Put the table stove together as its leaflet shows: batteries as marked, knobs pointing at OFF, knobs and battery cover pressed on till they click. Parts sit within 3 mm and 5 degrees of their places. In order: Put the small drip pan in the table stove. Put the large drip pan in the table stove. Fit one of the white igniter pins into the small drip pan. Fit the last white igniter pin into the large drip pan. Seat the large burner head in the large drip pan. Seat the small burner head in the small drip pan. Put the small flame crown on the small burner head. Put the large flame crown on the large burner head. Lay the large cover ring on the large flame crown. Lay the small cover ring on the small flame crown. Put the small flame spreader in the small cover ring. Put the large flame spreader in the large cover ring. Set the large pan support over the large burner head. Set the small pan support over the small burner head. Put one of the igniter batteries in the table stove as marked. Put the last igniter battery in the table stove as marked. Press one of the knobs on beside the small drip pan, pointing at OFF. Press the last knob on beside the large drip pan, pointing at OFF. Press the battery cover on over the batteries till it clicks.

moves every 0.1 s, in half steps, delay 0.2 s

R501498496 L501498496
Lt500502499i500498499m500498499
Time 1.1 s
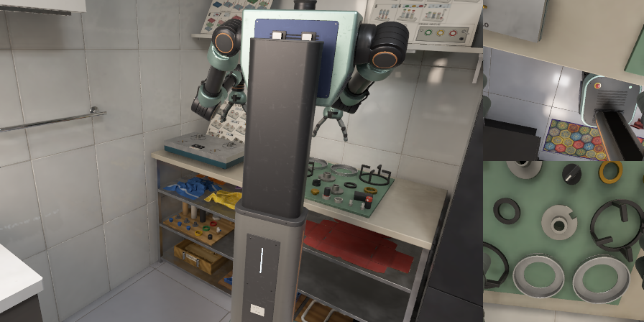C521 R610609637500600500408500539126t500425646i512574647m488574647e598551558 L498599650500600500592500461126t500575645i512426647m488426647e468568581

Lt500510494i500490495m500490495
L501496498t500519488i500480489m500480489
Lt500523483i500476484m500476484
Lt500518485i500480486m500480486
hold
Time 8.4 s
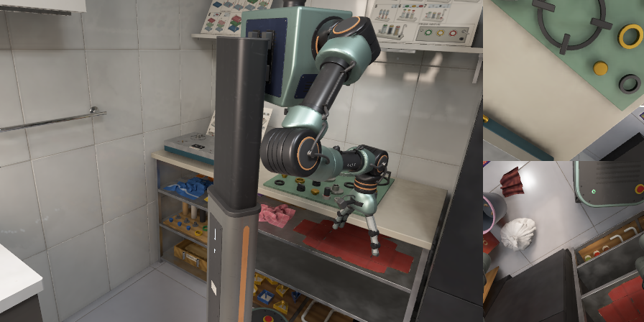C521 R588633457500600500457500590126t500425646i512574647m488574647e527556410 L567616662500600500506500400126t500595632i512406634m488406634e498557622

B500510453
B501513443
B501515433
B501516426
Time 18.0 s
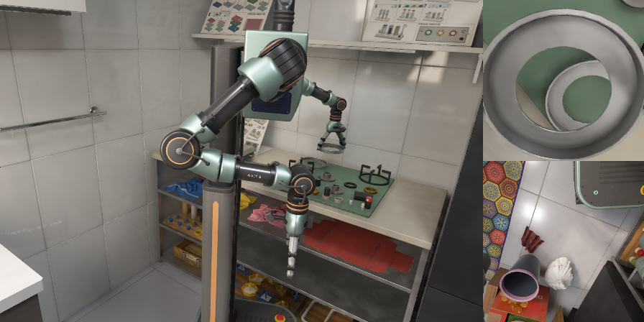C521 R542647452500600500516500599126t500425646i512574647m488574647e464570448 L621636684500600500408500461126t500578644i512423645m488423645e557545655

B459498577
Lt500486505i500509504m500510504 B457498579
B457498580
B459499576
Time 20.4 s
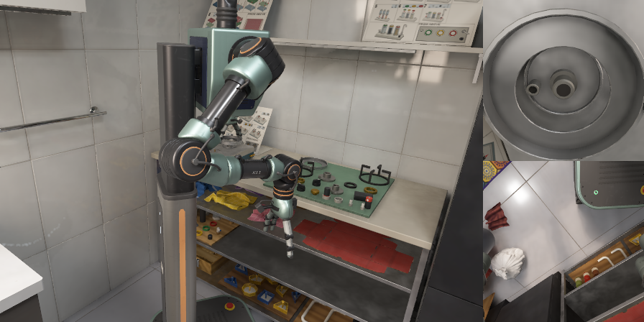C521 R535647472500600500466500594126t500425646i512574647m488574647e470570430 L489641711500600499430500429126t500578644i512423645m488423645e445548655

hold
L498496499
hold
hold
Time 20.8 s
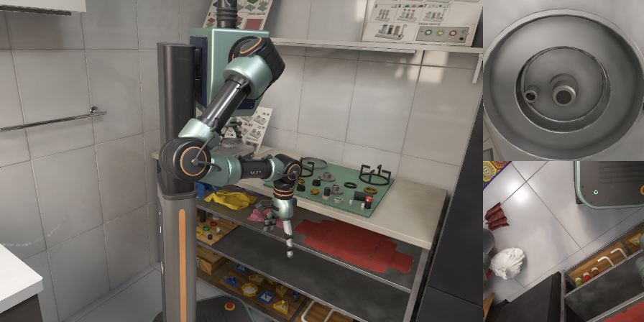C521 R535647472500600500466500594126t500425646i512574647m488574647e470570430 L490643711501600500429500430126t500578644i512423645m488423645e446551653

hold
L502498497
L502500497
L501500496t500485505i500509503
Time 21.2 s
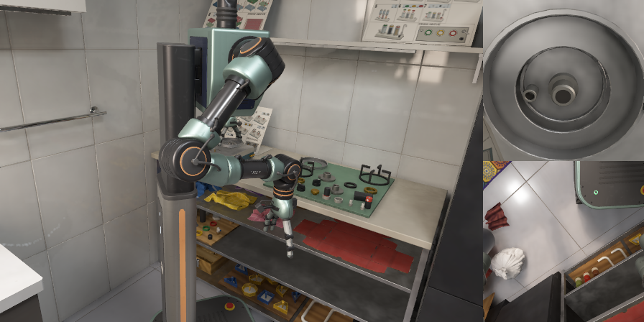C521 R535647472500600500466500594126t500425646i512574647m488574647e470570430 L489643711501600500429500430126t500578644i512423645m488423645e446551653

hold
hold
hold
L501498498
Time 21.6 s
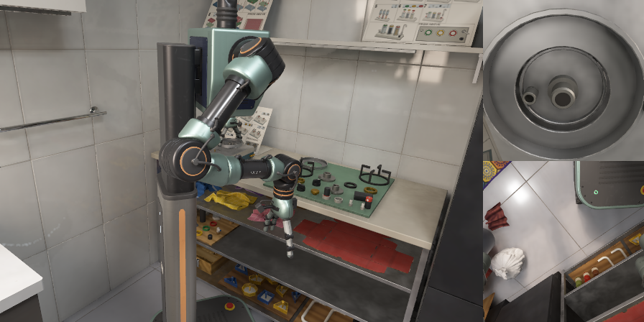C521 R535647472500600500466500594126t500425646i512574647m488574647e470570430 L490644711500600500429500430126t500577644i512423645m488423645e446552653

L501502498
L500504497
L500504497
L500506497
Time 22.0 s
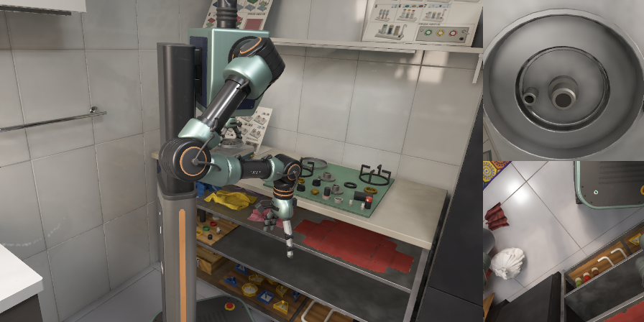C521 R535647472500600500466500594126t500425646i512574647m488574647e470570430 L490644711500600500429500430126t500577644i512422645m488423645e446552653

L501506498
L501504498
hold
L500498497
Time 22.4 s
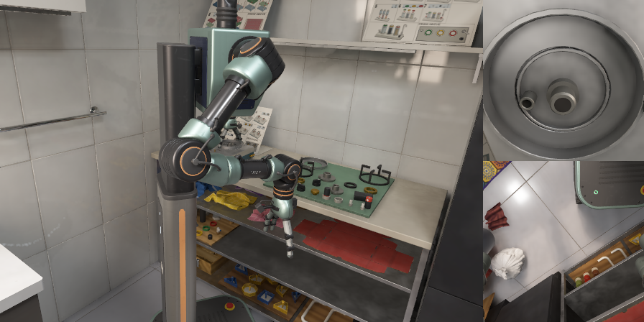C521 R535647472500600500466500594126t500425646i512574647m488574647e470570430 L490646711500600500429500430126t500577644i512422645m488423645e447554652

hold
hold
hold
hold
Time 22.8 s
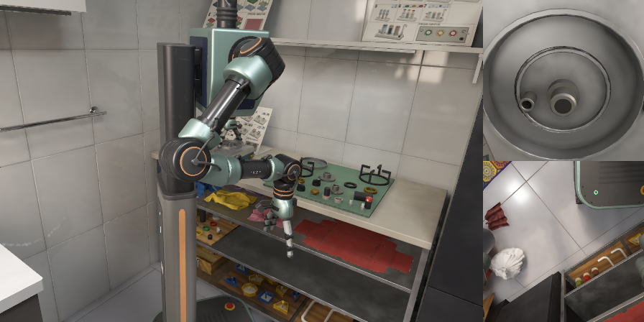C521 R535647472500600500466500594126t500425646i512574647m488574647e470570430 L490646711500600500429500430126t500577644i512422645m488422644e448555652

L498498499
hold
hold
hold
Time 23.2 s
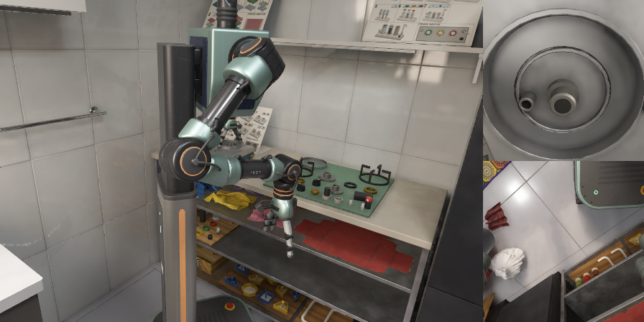C521 R535647472500600500466500594126t500425646i512574647m488574647e470570430 L489646711500600500429500430126t500577644i512422645m488422644e448555652

Lt500493503i500504502m500506502
Lt500499500i500500501m500500501
Lt500501499i500499499m500498499
Lt500503498i500498498m500498498
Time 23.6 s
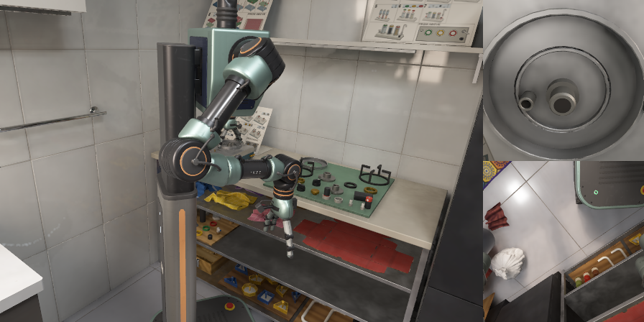C521 R535647472500600500466500594126t500425646i512574647m488574647e470570430 L489646711500600500429500430126t500578644i512422644m488422644e448555652

Lt500504498i500497497m500497497
Lt500509494i500492494m500492494
Lt500516489i500484490m500484490
Lt500520484i500480487m500480487
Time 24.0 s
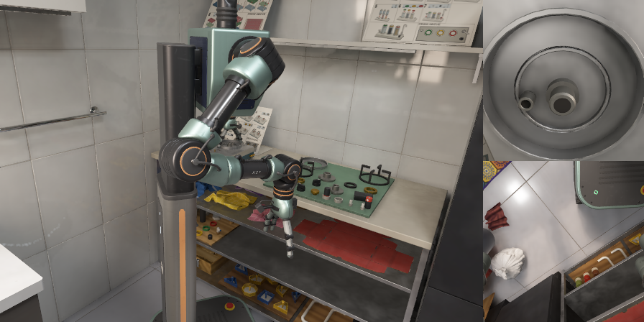C521 R535647472500600500466500594126t500425646i512574647m488574647e470570430 L489647711500600500429500430126t500581642i512419642m488419642e447555652

Lt500515488
hold
hold
hold
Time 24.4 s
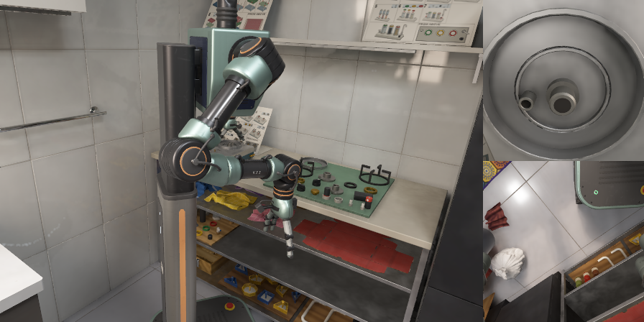C521 R535647472500600500466500594126t500425646i512574647m488574647e470570430 L489646711500600500429500430126t500601627i512400630m488400630e447555652

L500492497
L500480497
L501464496
L503448492
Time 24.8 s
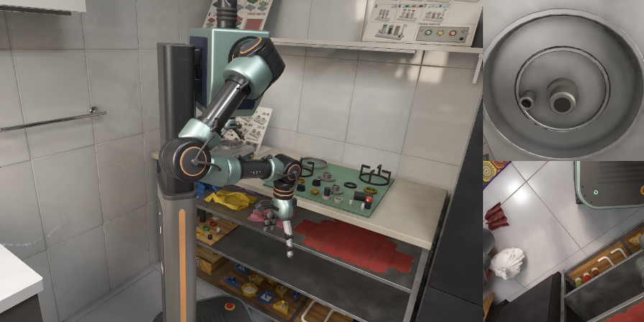C521 R535647472500600500466500594126t500425646i512574647m488574647e470570430 L489646711501600500429500430126t500602626i512399629m488399630e447554652

L512452477500504500500
L525466459499508502500
L530484450499508502500
L524492458500508500500
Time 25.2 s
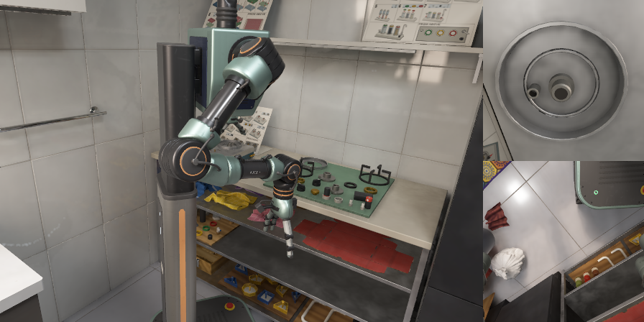C521 R535647472500600500466500594126t500425646i512574647m488574647e470570430 L491637708500600501428501431126t500602626i512399629m488399630e444543656

L515496474
L507498488
hold
hold
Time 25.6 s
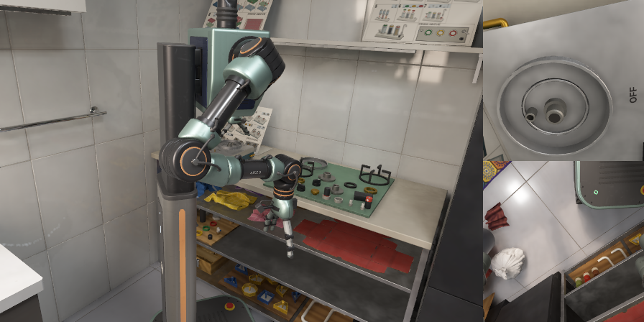C521 R535647471500600500466500594126t500425646i512574647m488574647e470570430 L496636701500600501425500434126t500602626i512399629m488399630e443536658

hold
B501500497
B505502487
B510504472
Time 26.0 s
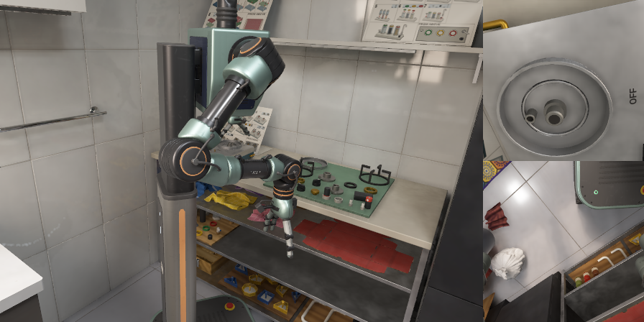C521 R535647472500600500466500594126t500425646i512574647m488574647e470570430 L496636701500600500425500434126t500602626i512399629m488399630e443536658

B516506456
B520507444
B524508433
B525509428
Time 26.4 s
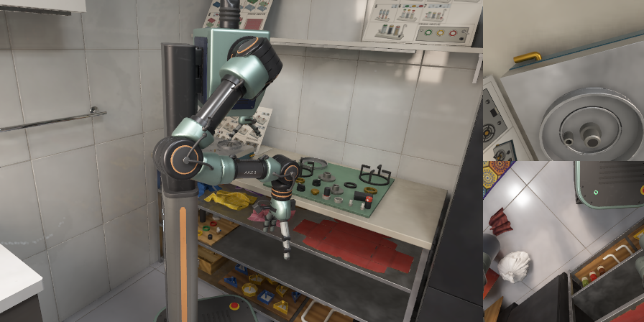C521 R533647469501600500474500597126t500425646i512574647m488574647e466570433 L515636701501600500419501441126t500602626i512399629m488399630e455536662

B527509424
B527509423
B525508428
B523508435
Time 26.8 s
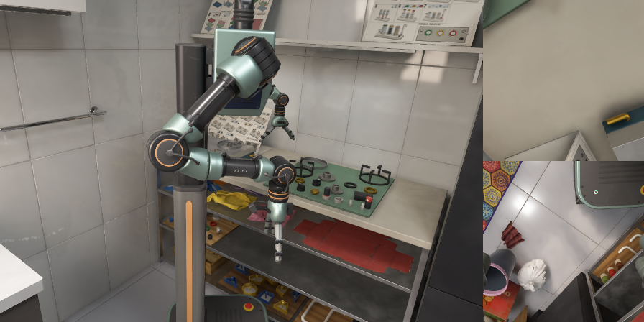C521 R530647465500600500495500600126t500425646i512574647m488574647e457570443 L561636696500600500409500460126t500602626i512399629m488399630e493537670

B520507444
L497496498500500500500 B515506457
B510504470
B504502487
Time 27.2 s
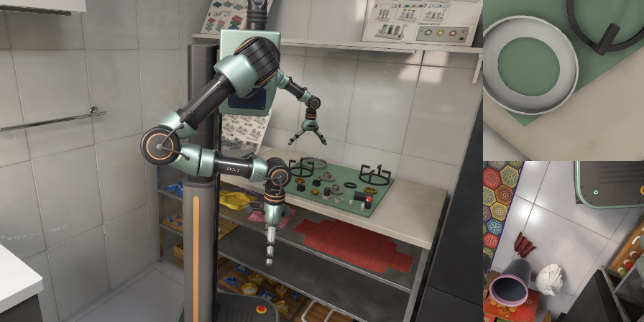C521 R527647462500600500513500599126t500425646i512574647m488574647e450570454 L598636684500600500403500476126t500602626i512399629m488399630e528536670

hold
hold
hold
hold
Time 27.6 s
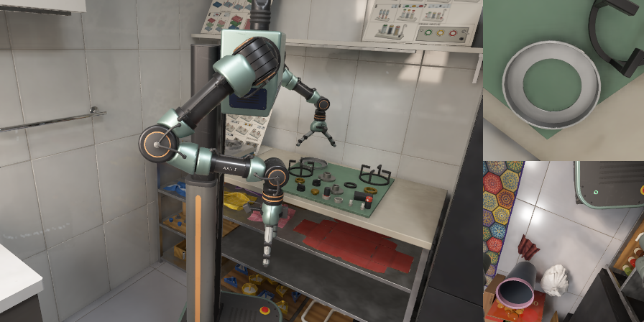C521 R526647462500600500517500599126t500425646i512574647m488574647e449570458 L605636681500600500402500480126t500602626i512399629m488399630e538537669

hold
hold
hold
hold
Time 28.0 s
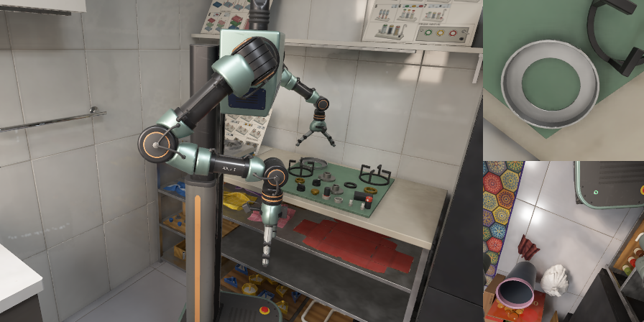C521 R526647462500600500517500599126t500425646i512574647m488574647e449570458 L605636681500600500402500480126t500602626i512399629m488399630e538537669

L502504514500502500500
L507512530500506500500
L511528548501510498500
L513544557501512498500
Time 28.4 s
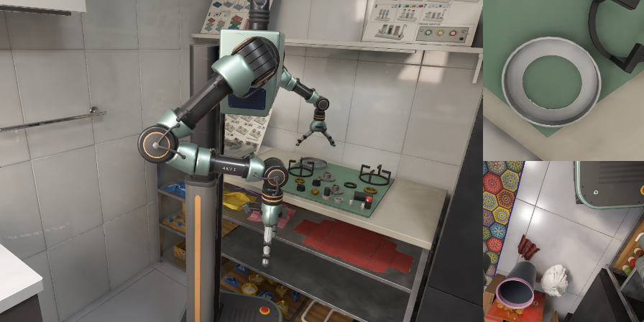C521 R526647462500600500517500599126t500425646i512574647m488574647e449570458 L606637683500600500402500481126t500602626i512399629m488399630e538539669

L507568540500508500500
L504578515
L502568501
L500548500
